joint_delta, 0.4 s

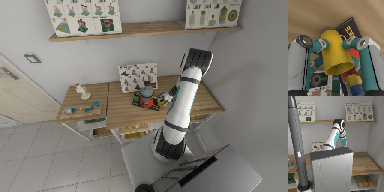R joints 48 41 114 47 38 -137, 446 -263 841, 30 34 -89, 60 66 45, 56, tips 0 -36 147, 31 -11 146, 22 29 146, -22 29 146, -31 -11 146. Torso joints 707. Base. Camera 9 150 1647, 56 -28 -78, -45 -89 0

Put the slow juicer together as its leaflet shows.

R453497507521476524485t500513495i487504495m488486493r511487495l513505495 B500500500
